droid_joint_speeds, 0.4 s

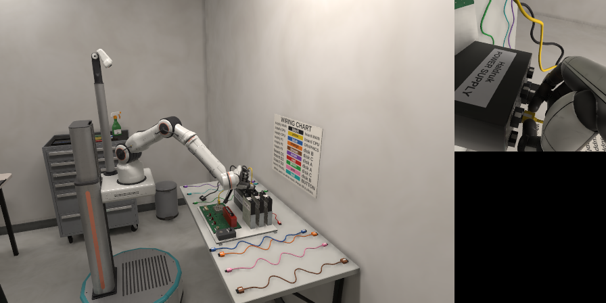R joints 47 55 77 45 97 131, 712 -305 152, 89 12 -44, -9 99 9, 4, tips 23 48 154, 25 84 157, 9 64 89, -15 61 79, -31 59 72. Torso joints 535. Base. Camera 62 -1672 814, 33 90 -29, 94 -35 -1

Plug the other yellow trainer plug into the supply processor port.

[0.00, -0.02, 0.02, 0.00, 0.00, 0.00, 0.95, -0.011, -0.045, 0.019, -0.008, 0.044, 0.023, 0.000, 0.000, 0.000, 0.000, 0.000, 0.000, 0.000, 0.000, 0.000, 0.001, 0.000, 0.000, 0.000]
